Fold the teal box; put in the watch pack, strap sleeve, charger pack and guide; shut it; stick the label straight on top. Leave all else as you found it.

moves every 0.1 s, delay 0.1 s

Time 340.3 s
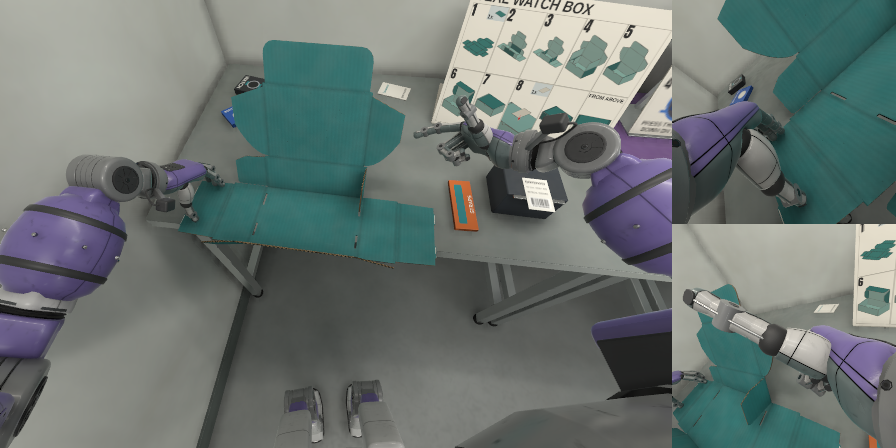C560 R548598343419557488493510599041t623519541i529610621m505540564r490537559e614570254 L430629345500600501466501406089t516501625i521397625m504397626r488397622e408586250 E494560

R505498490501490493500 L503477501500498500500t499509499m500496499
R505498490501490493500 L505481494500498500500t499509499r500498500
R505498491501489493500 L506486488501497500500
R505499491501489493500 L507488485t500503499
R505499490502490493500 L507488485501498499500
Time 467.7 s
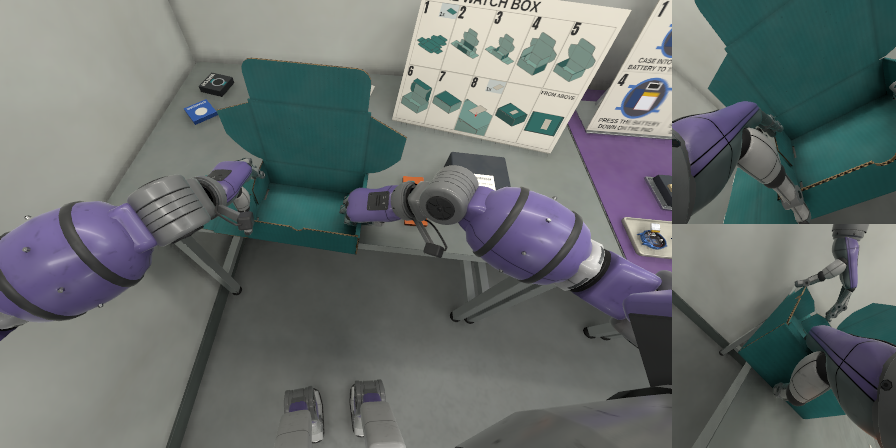C560 R517630330495594533401491512005t515538624i520558625m504558625r488558622e600581267 L462615334508598517492518402096t514517620i521394624m504394625r487394621e395572256 E494560

hold
hold
R500504500500500501500
R500503500501500501500 Lt501499500
R500503500502500501500t503508498m500497499r499500500 Lt501500500
R500503500502500501500
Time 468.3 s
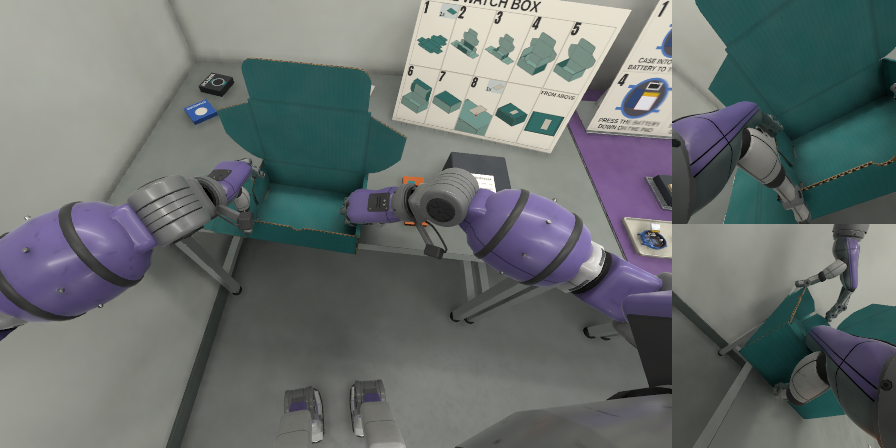C560 R517630330494594534401489512005t515538624i520558625m504558625r488558622e600581266 L462615334508598517492518402096t515517620i521394624m504394626r487394621e395572256 E494560

R500503500502500501500
R500503500502500502500
R500503500502499502500
R500503500502499501500 Lm499500500
R500503500502499501500 Lt500500501
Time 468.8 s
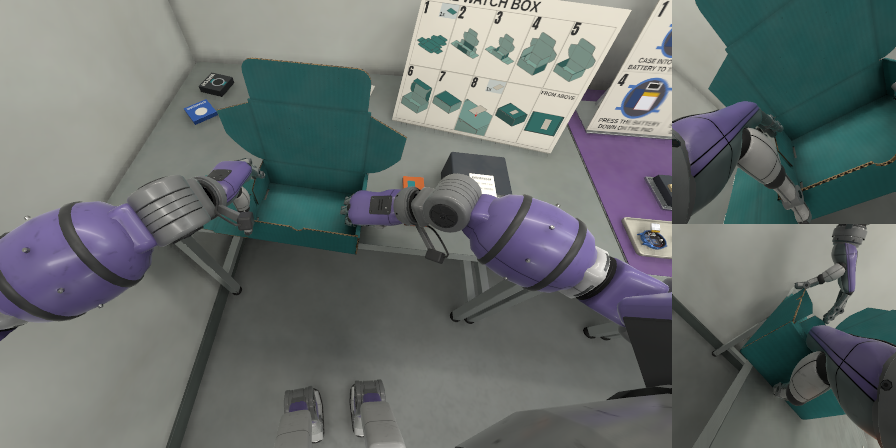C560 R517630330491592537401486510005t516538624i520558625m504558625r487559622e601581264 L462615334508598517492518402096t515517620i521394624m504394626r487394621e395572256 E494560

R500503500503500501500
R500503500503500501500
R500503499503499501500 Lt500499500
R500503499503499501500 Lt500496502m501500500
R500503499503499501500 Lt500495502
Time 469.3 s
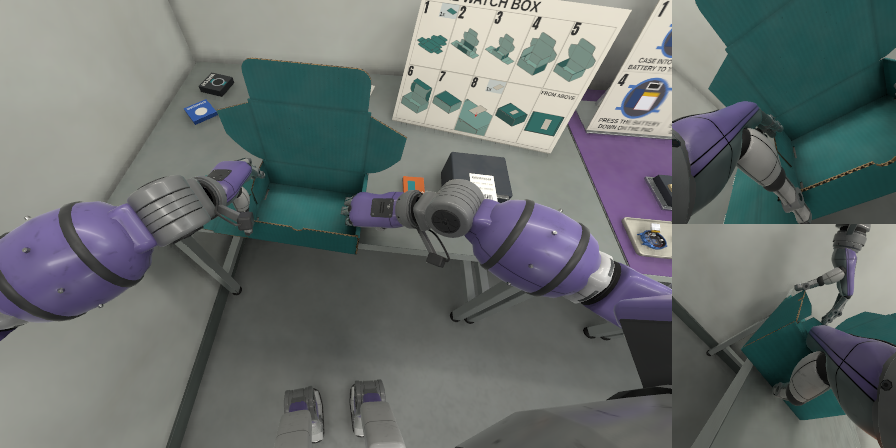C560 R517630330489591541402484509005t516538624i520558625m504558625r487559622e602581263 L462615334508598517492518402096t515517621i521394624m503394625r487394621e395572256 E494560

R500503499504499501500
R500503499504499500500 Lt500497501
R500503499504499500500t501508497m501497498r501498499 Lt500499500
R500504499505499500500
hold
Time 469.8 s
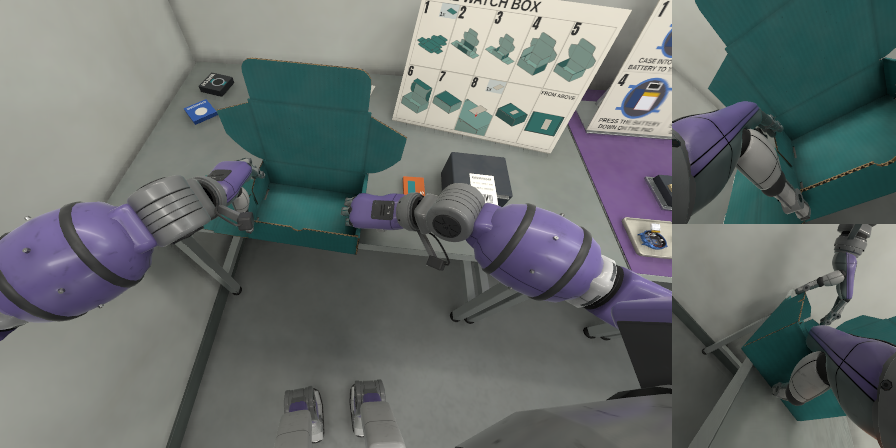C560 R517630330489589545402484508006t517537624i520558625m504558625r487558622e602581262 L462615334508598517492518402096t515512623i521394624m504394625r487394621e395572256 E494560

hold
R500504499503500500500r499500500
hold
Rt500509497
Rr501499500
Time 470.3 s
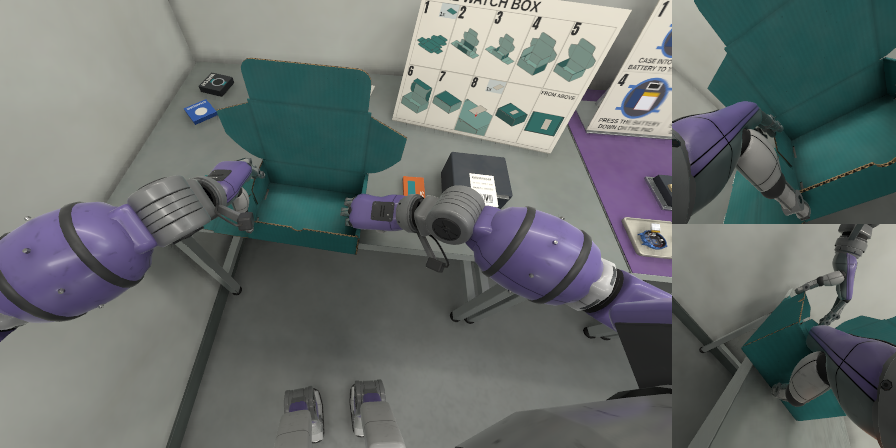C560 R517630330489588546402483508006t517537624i520557625m504557624r488558622e602581261 L462615334508598517492518402096t515512623i521394624m504394625r487394621e395572256 E494560

hold
hold
Lt501499500
R500504499502499500500 Lm500499500
Lt501498500
Lt501497500
Lt500496501
Lt500497501m500501500
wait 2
Lm500502501
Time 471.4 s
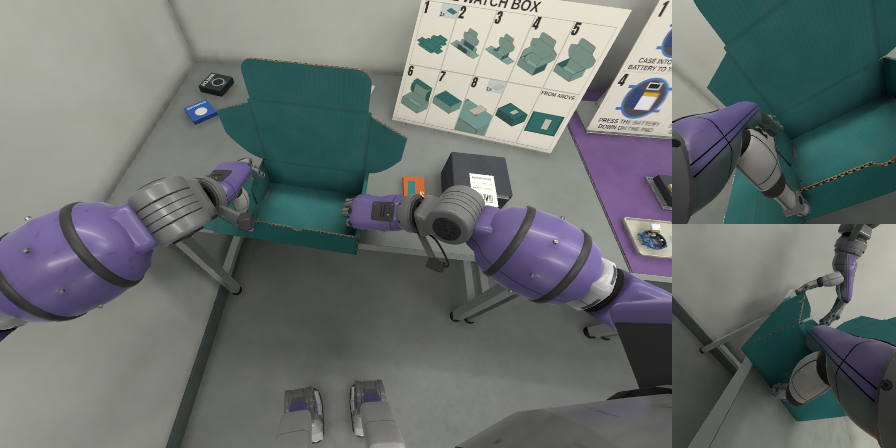C560 R517630330489588546402483508006t517537624i520557625m504557624r487558622e602581261 L462615334508598517492518402096t515510623i521394624m504393625r487394621e395572256 E494560

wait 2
Rr499500500
Rt499509497 Lm500503501
hold
Rr501498499
hold
Ri501497499
Rr500499500 Lm500503500
Rr499500500
R501505499503499500500i500498499
R501505500504499500500
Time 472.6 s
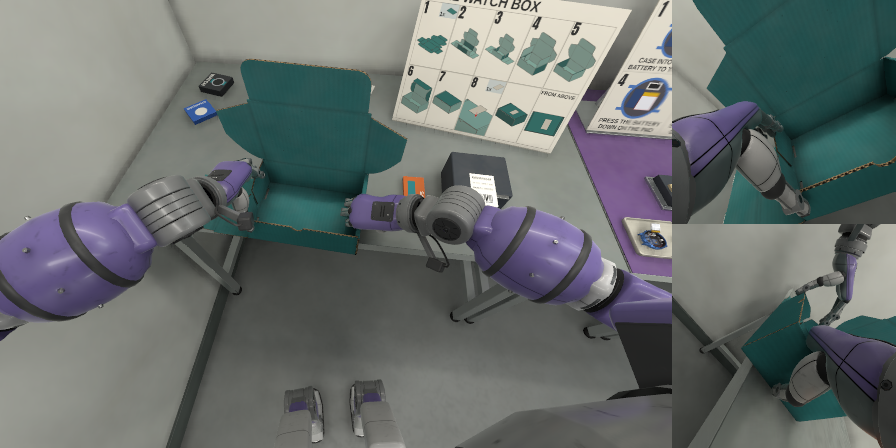C560 R517630330489588546402483508006t517536624i522557625m504557624r487558622e602581261 L462615334508598517492518402096t515510623i521394624m504394625r487394621e395572256 E494560

R501506500r501499500
R500507500504499500500
R501507501
R501508501504499500500
hold
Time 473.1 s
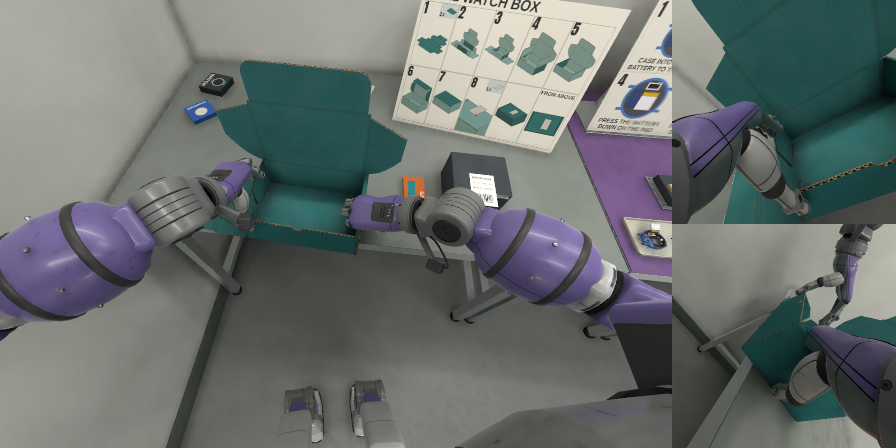C560 R517630330488587548402483507006t517536624i521557624m504557624r488558622e602581261 L462615334508598517492518402096t516510623i521394624m504394625r487394621e395572256 E494560

R501509501505499499500i499497499m499500500r500499499
hold
R501510502505498499500
Lm499502501
R502511502505499499500m501500500
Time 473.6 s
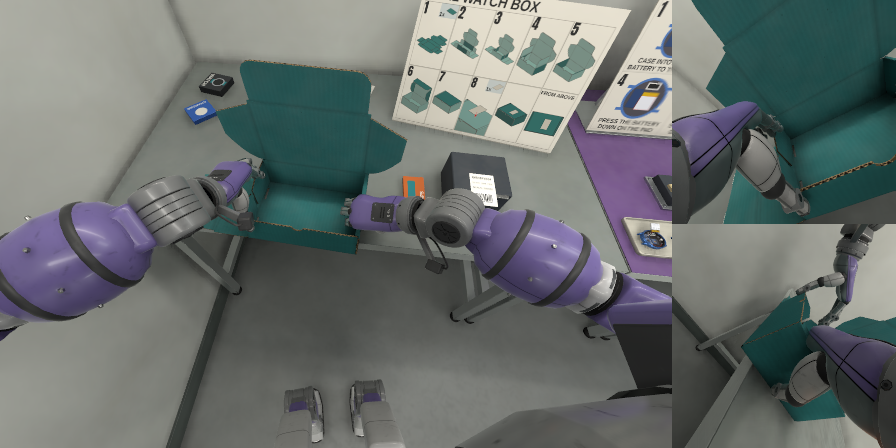C560 R517629331488586550402483507006t518536624i521557624m504557624r488557621e602581261 L462615334508598517492518402096t516509623i521394624m504394625r487394621e395572256 E494560

hold
hold
Lm500503501
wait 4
Lm501503500
hold
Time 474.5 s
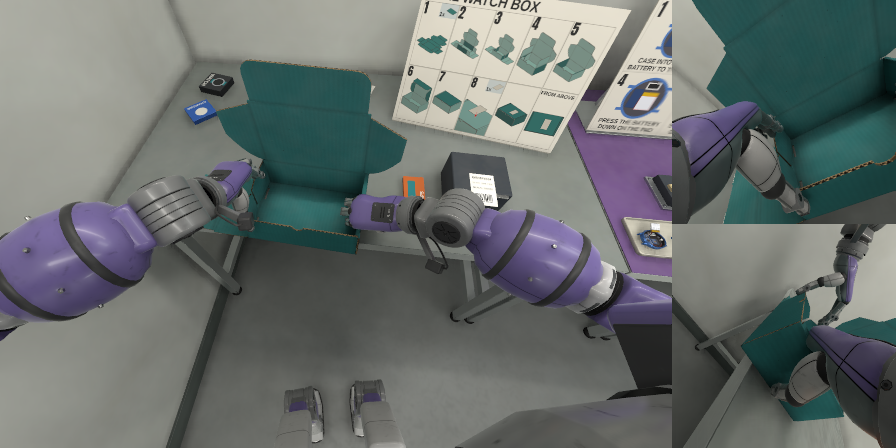C560 R517629331489586550402483507006t518536624i521557624m505558624r488557621e602582260 L462615334508598517492518402096t516509623i521394624m504394626r487394621e395572256 E494560

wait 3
Lm500502501
Lt499499500
hold
Lm500501500
Lt500499500m499501500
hold
hold
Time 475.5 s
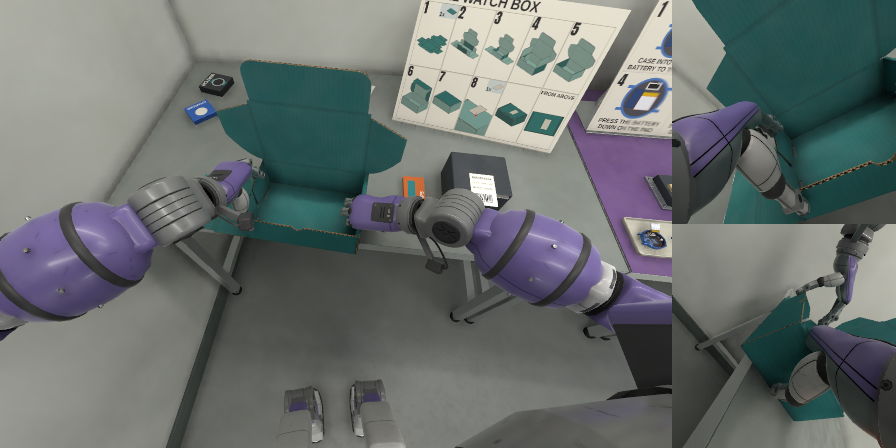C560 R517629331489586550402483507006t518536624i521557624m505558624r488557621e602582260 L462615334508598517492518402096t515509623i521394624m504394625r487394621e395572256 E494560

hold
Lt500498500
hold
Lt500498501
Lm500501500
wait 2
Lt500498500m501500501
hold
Rt498511497i500497499m500499500
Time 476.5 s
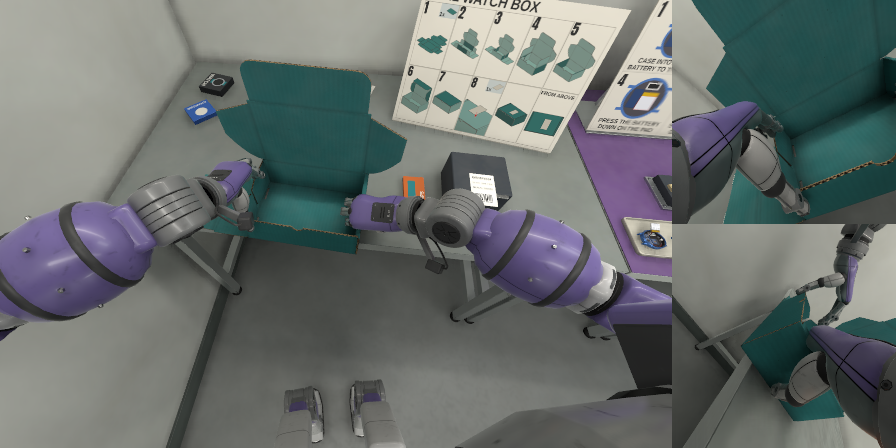C560 R517629331489586550402483507006t518536624i521557624m505558624r488557621e602582260 L462615334508598517492518402096t515509623i521394624m504394625r487394621e396572256 E494560

Rt498514496i500496499m500498500
R501512501505498500500t498514495
R501513502i500495498 Lt500499500
R502513502m500499499
R502514502 Lm500500499
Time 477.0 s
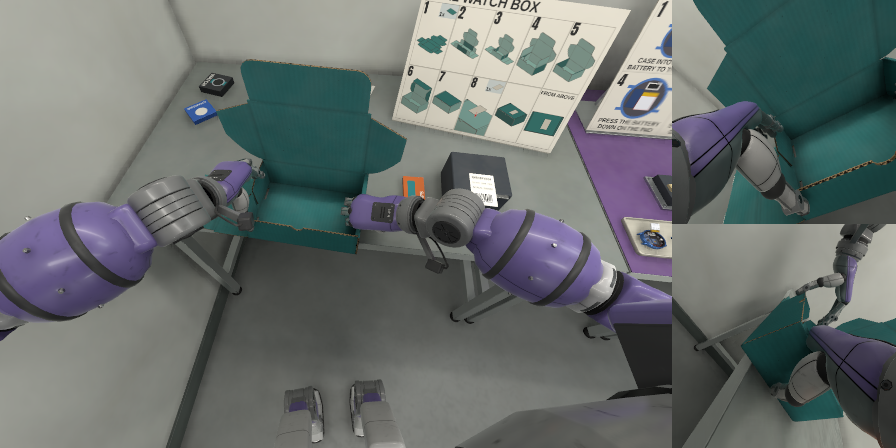C560 R517629331488586550402482506005t519536624i521556624m505557624r488557621e603581261 L462615334508598517492518402096t515509623i521394624m504394626r487394621e395572256 E494560

R502514502505498499500
R502514502
R502515502 Lm500499500
R502515502506498500500
R503516503
hold
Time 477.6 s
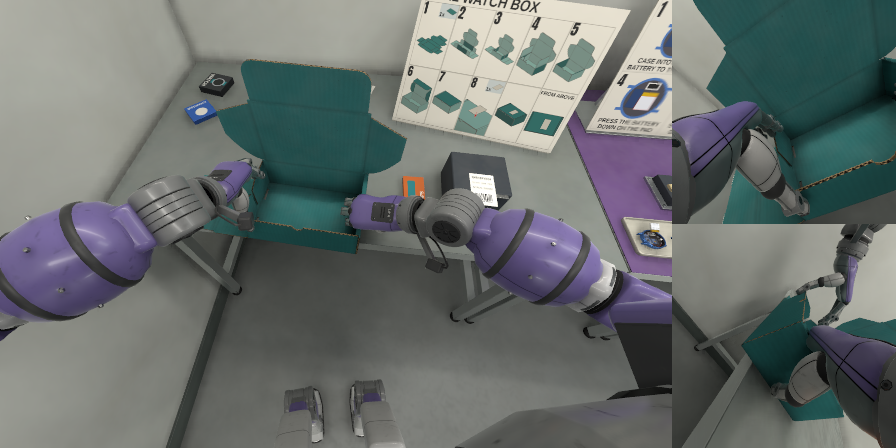C560 R517630331487585551402482506006t519536624i521556624m504557624r488557621e603581261 L462615334508598517492518402096t515509623i521394624m504394625r487394621e396572257 E494560

hold
R503517503 Lm499500501
hold
hold
hold
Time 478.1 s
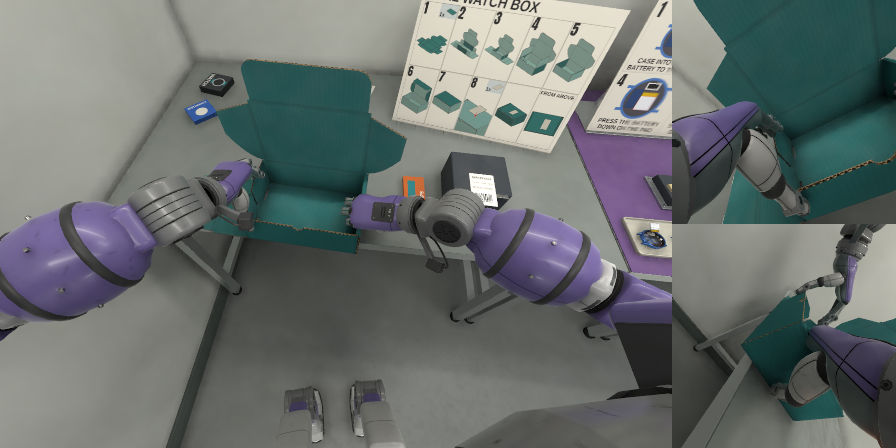C560 R517630331487585550402482506005t519536624i521556624m504557624r488557621e603581261 L463615334508598517492518402096t516510623i521394624m503393626r487394621e396572257 E494560

hold
Lm501501500
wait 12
Lt499498501
hold
hold
Lt499498500m500500499
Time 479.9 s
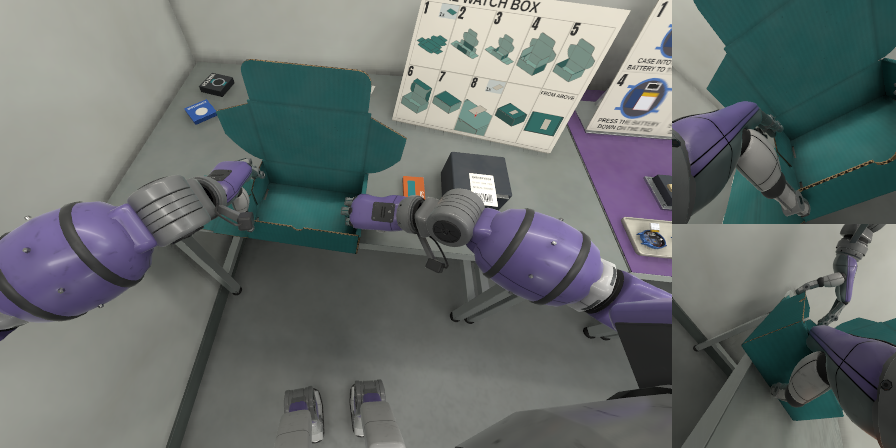C560 R517630331487585550402482506005t519536624i521556624m504557624r488557621e603581261 L463615334508598517492518402096t515510623i521394624m504394625r487394621e396572257 E494560

Lt499497500
hold
Lt500498500
Lm500500501
Lm500501501
hold
Lm500501501
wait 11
Le503505497
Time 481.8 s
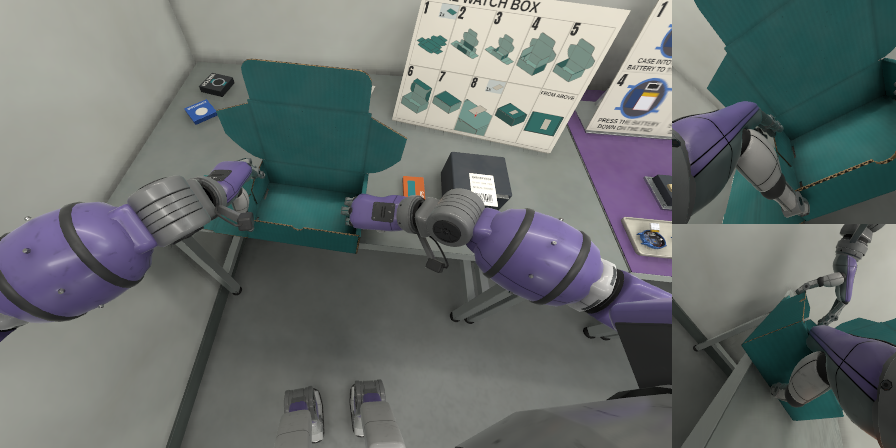C560 R517630332487585550402482506005t519536624i521556624m504557624r488557621e603581261 L462615334508598518492518402096t515509622i521394624m504393625r487394621e396572257 E494560

Lm500502501e509516491
Le515525485
Le520528484
Le523528483
Le527528483
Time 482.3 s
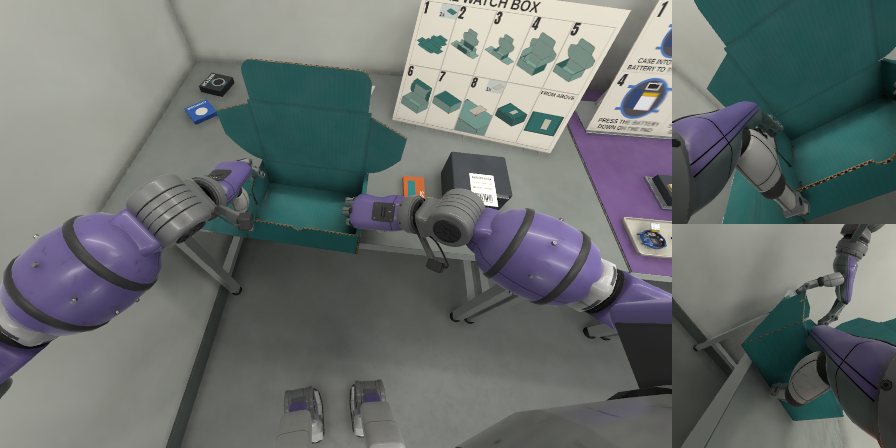C560 R517630331487585550402482506005t519536624i521556624m504557624r488557621e603581261 L463615334509598517492518402096t515509622i521394624m504394626r487394621e404583249 E494560

Lm500501500e530528484
Le534527485
Le538526486
Le538522488
hold
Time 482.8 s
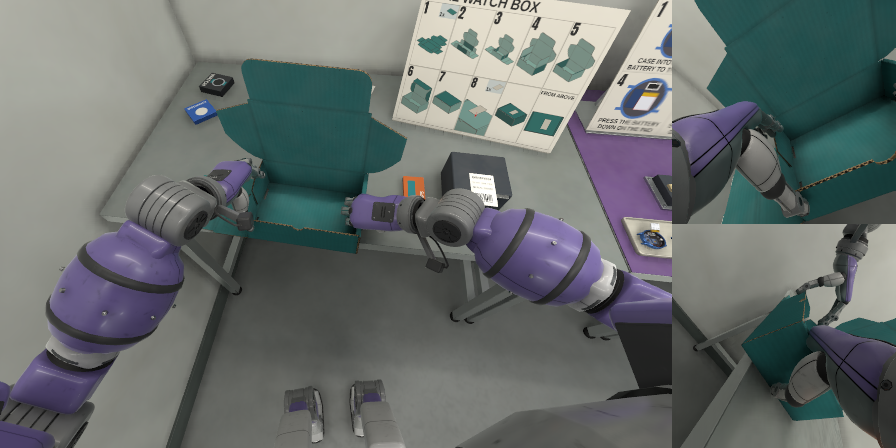C560 R517630332487585551402482506005t519536624i521556624m504557624r488557621e603581261 L463615334509598517492518402096t515510622i521394624m504394625r487394621e417595242 E494560

Le510505498
hold
hold
hold
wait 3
R502514501504498499500 L500493501m500502500
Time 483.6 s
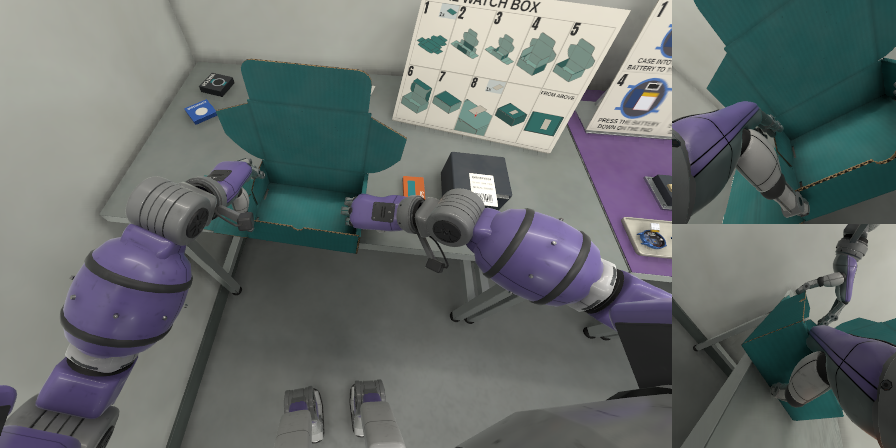C560 R517630332487585551402482506005t519536624i521556624m504557624r488557621e603581261 L463615334508598517492518402096t515510622i521394624m504394625r487394621e423598240 E494560

R501512501503498498500 L500484500
R501510501503498498500 L500480500m500501500
R500507500502499498500 L498482499499501500500t501499501m500499500
R500505500501499498500 L491488498499505500500t500500501
R500503500501500498500 L485495496499510501500t500503501
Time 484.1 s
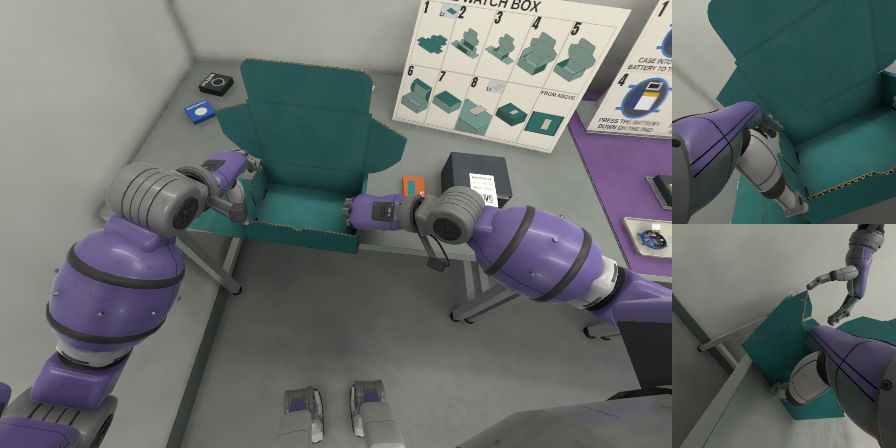C560 R517630331488587548401484505005t518537624i521557624m504558624r488558621e603580262 L462606333508598517491517402096t515509623i521394624m504395625r487394621e420596243 E494560

R500502500500500498500 L482498494499512501500t500503500
R500502500499500498500 L480498493499512501500t500503500
R499502500498501498500 L481499493500511501500
R499502500497501498500 L481500494500511501500
R499502500496501498500 L481499494499512501500
